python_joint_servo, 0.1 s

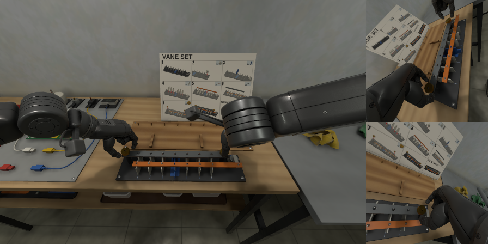R joints 138 32 -116 129 -101 84 -61, 437 -134 916, 0 0 -100, 90 -43 0, 22, tips 15 21 124, 15 73 125, 7 43 74, -10 40 66, -22 39 60. L joints 131 65 -118 124 95 -47 11, 443 185 898, 0 0 -100, -67 74 0, 21, tips 16 -22 124, 15 -72 125, 6 -44 74, -10 -41 66, -22 -39 60. Torso joints 178. Base. Head 0 32. Camera 169 1 1266, 74 0 -67, 0 -100 0
right.servo_j([2.400, 0.566, -2.030, 2.252, -1.770, 1.472, -1.070])
right.gripper.move(0.022)
right.move_thumb(0.015, 0.021, 0.124)
right.move_index(0.015, 0.073, 0.125)
right.move_middle(0.007, 0.043, 0.074)
right.move_ring(-0.010, 0.040, 0.066)
right.move_little(-0.022, 0.039, 0.060)
left.servo_j([2.288, 1.127, -2.051, 2.171, 1.651, -0.820, 0.192])
left.gripper.move(0.021)
left.move_thumb(0.016, -0.022, 0.124)
left.move_index(0.015, -0.072, 0.125)
left.move_middle(0.006, -0.044, 0.074)
left.move_ring(-0.010, -0.041, 0.066)
left.move_little(-0.022, -0.039, 0.060)
torso.move(0.178)
base.move(0.000, 0.000, 0.000)
head.move(0.000, 0.559)

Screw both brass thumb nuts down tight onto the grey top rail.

right.servo_j([2.379, 0.568, -2.043, 2.262, -1.806, 1.463, -1.046])
right.gripper.move(0.020)
right.move_thumb(0.015, 0.024, 0.124)
right.move_index(0.015, 0.070, 0.125)
right.move_middle(0.007, 0.044, 0.073)
right.move_ring(-0.010, 0.040, 0.065)
left.move_thumb(0.015, -0.022, 0.124)
left.move_index(0.015, -0.071, 0.125)
left.move_ring(-0.010, -0.040, 0.066)
left.move_little(-0.021, -0.039, 0.059)
